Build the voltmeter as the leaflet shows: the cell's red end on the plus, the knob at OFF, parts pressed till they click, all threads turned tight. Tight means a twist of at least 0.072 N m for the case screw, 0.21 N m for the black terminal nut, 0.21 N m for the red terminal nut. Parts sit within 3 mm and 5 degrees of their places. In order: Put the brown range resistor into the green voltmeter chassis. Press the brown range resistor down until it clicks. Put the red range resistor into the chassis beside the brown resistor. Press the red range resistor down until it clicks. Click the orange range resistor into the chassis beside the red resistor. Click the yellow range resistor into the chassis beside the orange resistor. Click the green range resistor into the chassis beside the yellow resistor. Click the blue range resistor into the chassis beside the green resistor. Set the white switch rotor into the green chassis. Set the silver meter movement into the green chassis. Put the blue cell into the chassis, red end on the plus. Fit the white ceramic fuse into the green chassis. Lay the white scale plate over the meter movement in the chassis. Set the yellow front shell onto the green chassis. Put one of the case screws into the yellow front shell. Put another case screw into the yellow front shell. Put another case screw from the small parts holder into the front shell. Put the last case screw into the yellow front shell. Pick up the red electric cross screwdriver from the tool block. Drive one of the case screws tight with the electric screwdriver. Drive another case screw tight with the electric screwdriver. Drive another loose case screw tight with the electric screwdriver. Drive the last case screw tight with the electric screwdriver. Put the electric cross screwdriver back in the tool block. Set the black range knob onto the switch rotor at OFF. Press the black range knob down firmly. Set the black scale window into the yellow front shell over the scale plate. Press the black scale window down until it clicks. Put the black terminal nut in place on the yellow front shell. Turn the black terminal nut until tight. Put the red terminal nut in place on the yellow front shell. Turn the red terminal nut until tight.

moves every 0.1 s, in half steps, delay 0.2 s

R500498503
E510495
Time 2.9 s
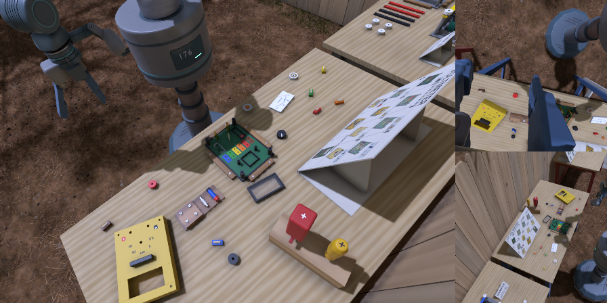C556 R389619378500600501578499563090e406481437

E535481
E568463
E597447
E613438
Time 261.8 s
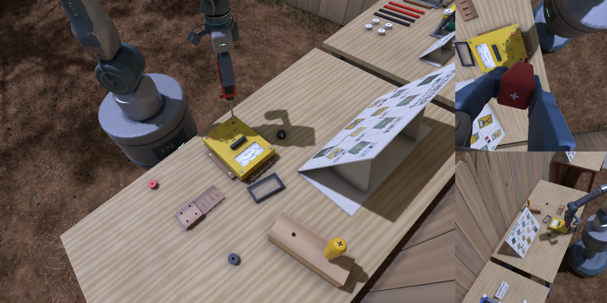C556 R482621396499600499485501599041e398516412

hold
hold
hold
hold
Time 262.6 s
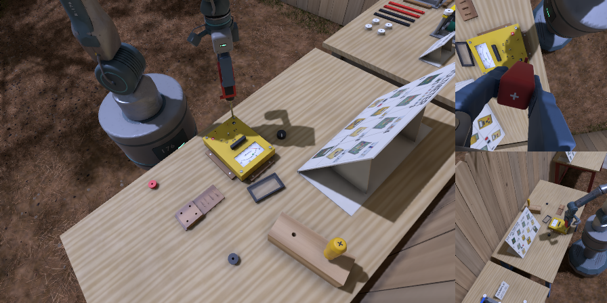C556 R482622396499600499485501599041e399516412

hold
hold
hold
hold
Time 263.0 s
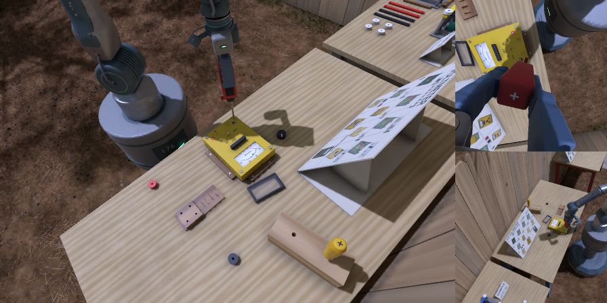C556 R482622396499600498485502599041e399516412

hold
hold
hold
hold
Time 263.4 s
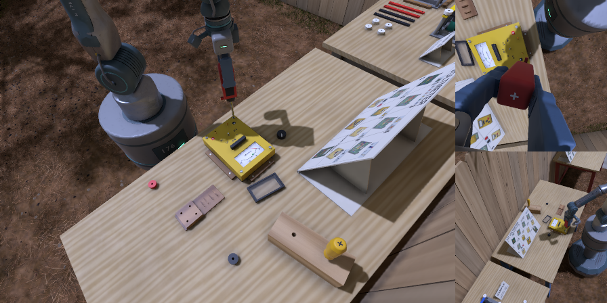C556 R482622396499600498484502599041e399516412

hold
hold
hold
hold
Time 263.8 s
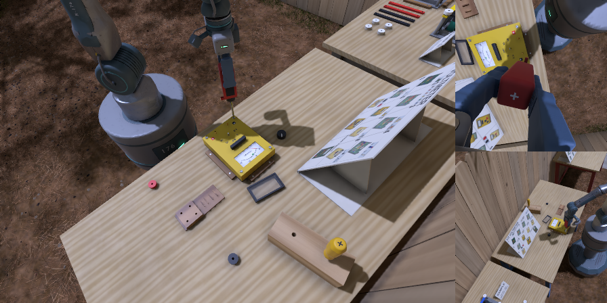C556 R482622396499600498483502598041e399516412

R496504501502498498500
R496500501502492498500
R496498501
R498496502
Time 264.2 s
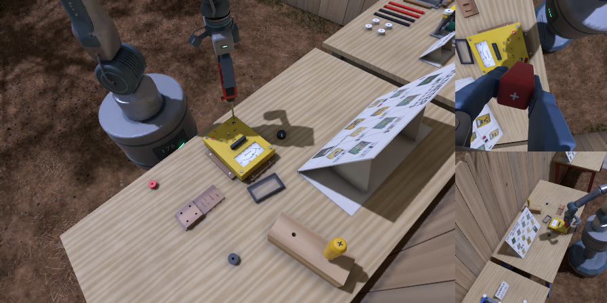C556 R482622396499600498480501598041e398516412

R497492504
R498486502
R500470498
R509458486
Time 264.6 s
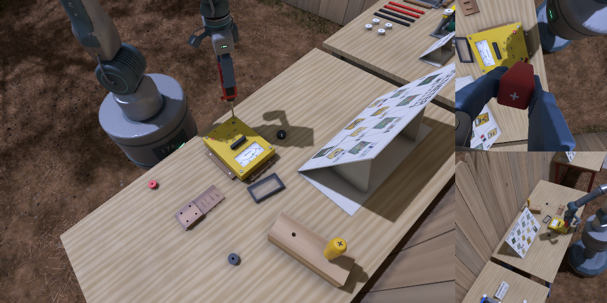C556 R482621396499600499480501598041e398516412

R535464458
R560480429500502500500
R575492414500504500500
R576496409498506500500
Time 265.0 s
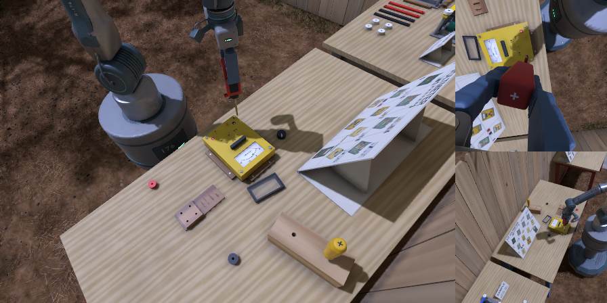C556 R489615387499600500480500598041e404516410

R574498412496506499500
R568500419496504497500
R551506440496504497500
R531512462
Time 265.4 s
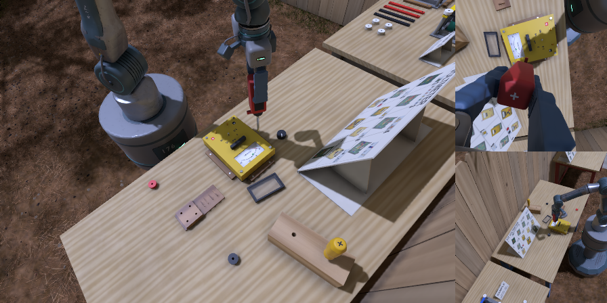C556 R506616368499600500484500599041e423520402

R513508484
hold
hold
hold
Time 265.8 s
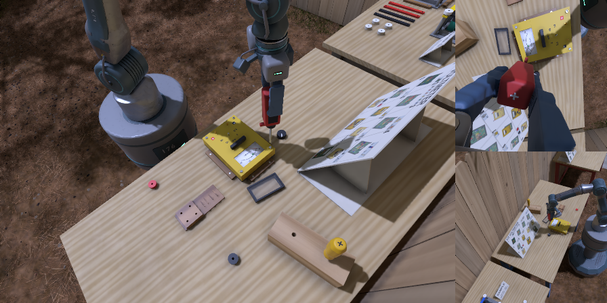C556 R511618363499600499485501599041e428522399

R496498499
R494502499
R494504501
R496506501
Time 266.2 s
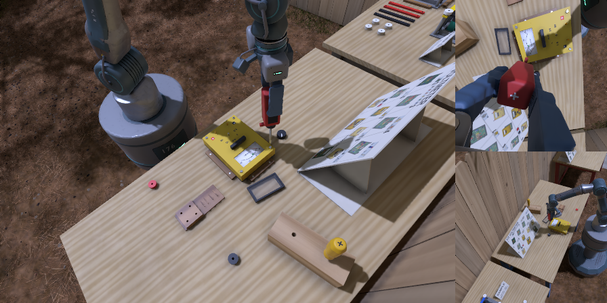C556 R510619363499600499485501599041e428522399

R498506500
R498508500
R498506500
R496508501
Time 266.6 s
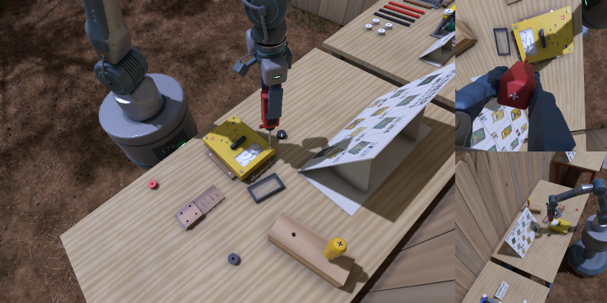C556 R510621363500600499485501599041e429522399

R496514499
R496518499
hold
hold
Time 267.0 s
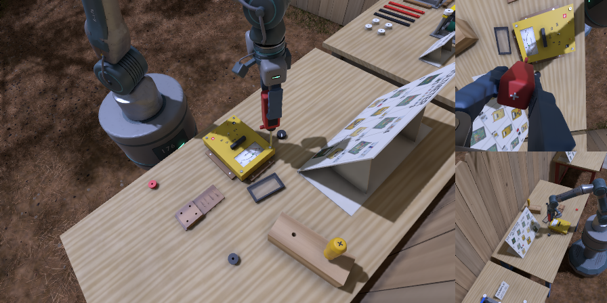C556 R510621363501600497485503599041e428522399

hold
hold
hold
hold
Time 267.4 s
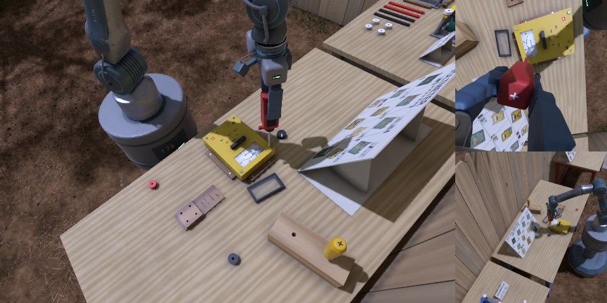C556 R511621363500600499485501599041e429522398

hold
hold
hold
hold
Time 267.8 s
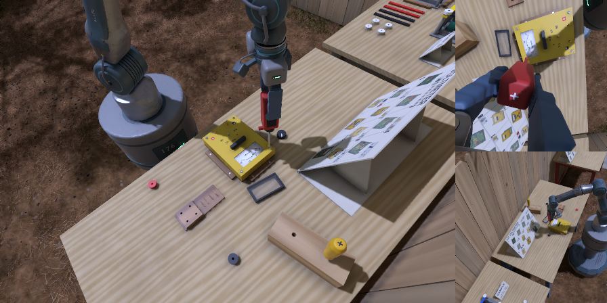C556 R510621363499600499485501599041e429522398

hold
hold
hold
hold
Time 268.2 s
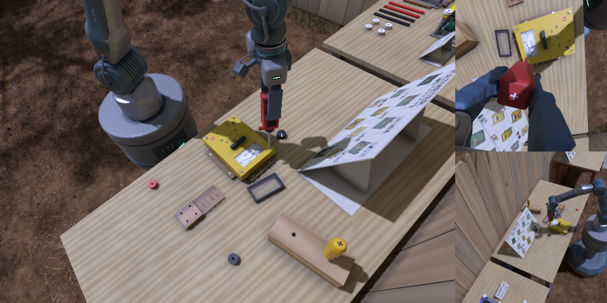C556 R510621363499600499485501599041e429522398

hold
hold
hold
hold
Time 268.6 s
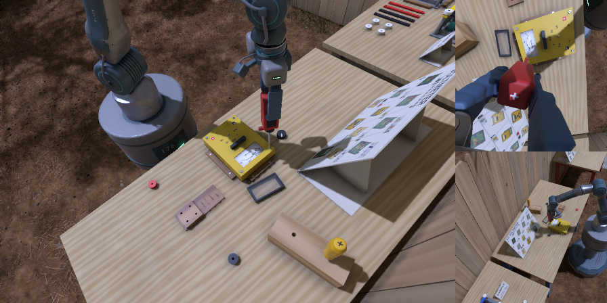C556 R511621363500600499485501599041e429522398

hold
hold
hold
hold
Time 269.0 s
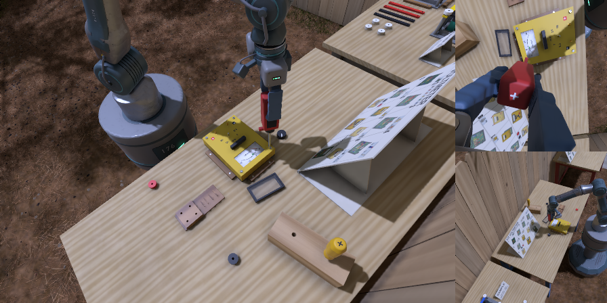C556 R510622363499600499485501599041e430522398

hold
hold
hold
hold
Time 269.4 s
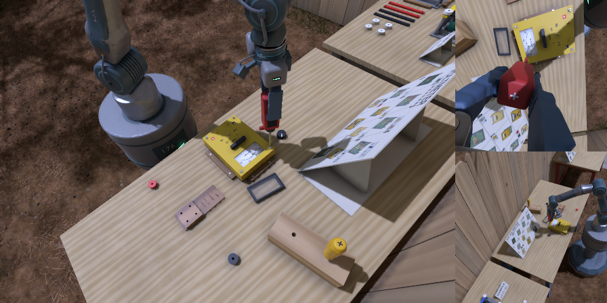C556 R510622363500600498485502599041e429522398

hold
hold
hold
hold
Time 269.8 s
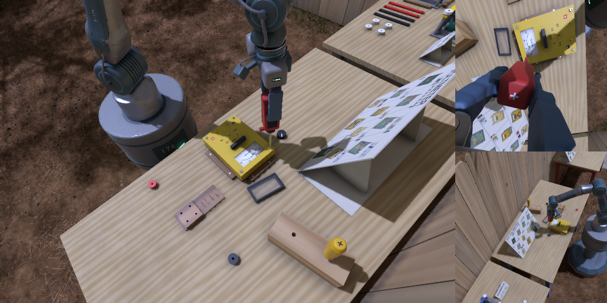C556 R510622363500600498485502599041e429522398

hold
hold
R495506503
hold
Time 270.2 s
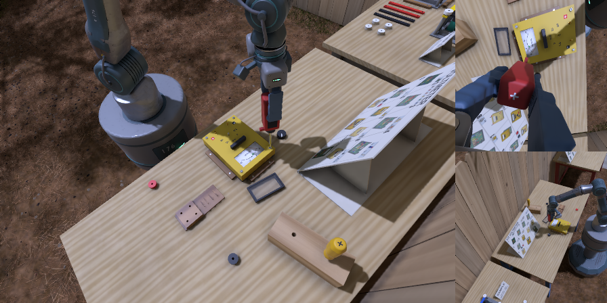C556 R510622363500600498485502599041e429522398

hold
hold
hold
R496508501
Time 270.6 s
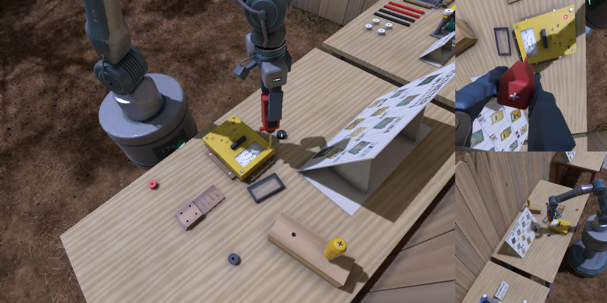C556 R510623363500600497483503599041e429522399

hold
hold
hold
R493502503504498499500
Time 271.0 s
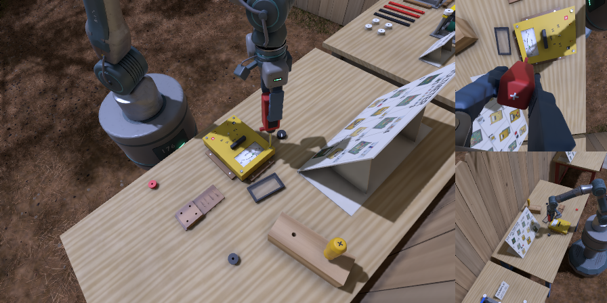C556 R510623363499600497483502598041e429522398

R493500503504492501500
R495498503
R495496503502498500500
R495492503
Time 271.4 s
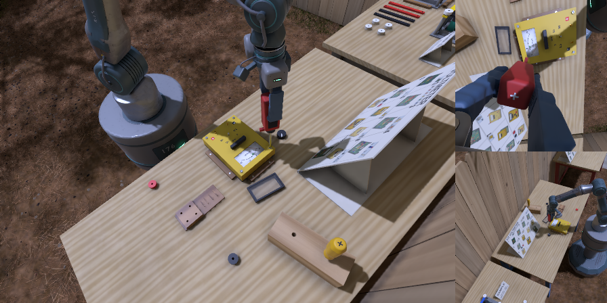C556 R510622363500600498479502598041e429522398

R496484501
R497466497
R499450487500496500500
R501454447500486500500
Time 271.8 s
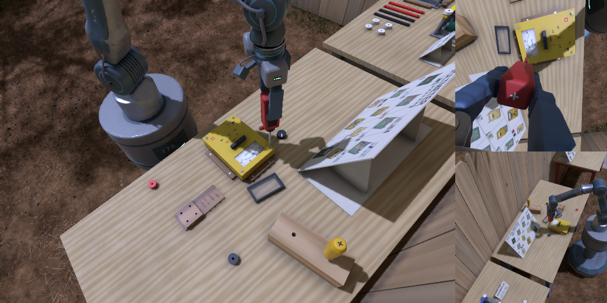C556 R510620363500600499479501598041e428522399

R505470405500478500500
R508484382500470500500
R508488377497466501500
R507488376496462500500
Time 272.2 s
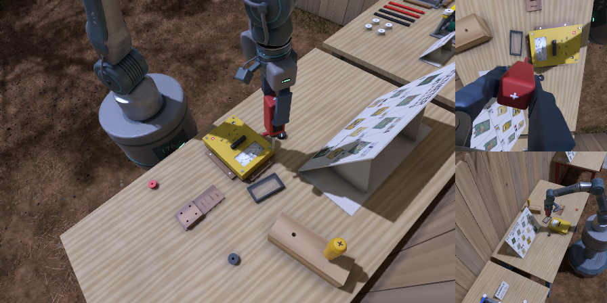C556 R512613345500600500464499593041e432524392

R507488375496460498500
R508488376498462499500
R508490377497464501500
R508490379497466500500
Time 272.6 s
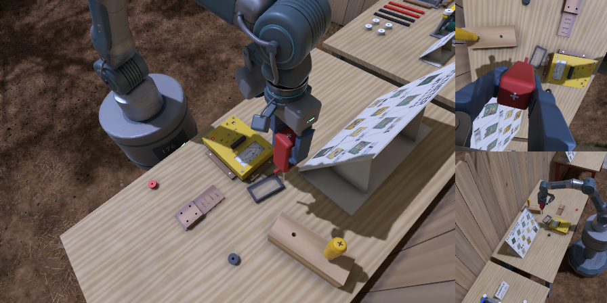C556 R514611318500600500438500579041e440533377

R506492388497470500500
R505500414496478499500
R504506444496486498500
R500502474
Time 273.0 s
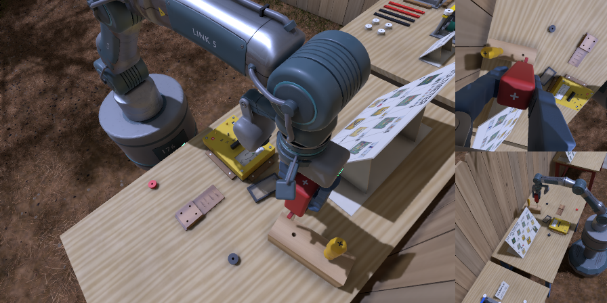C556 R516611294499600500423500563041e448546361

R499498493499498498500
hold
hold
hold
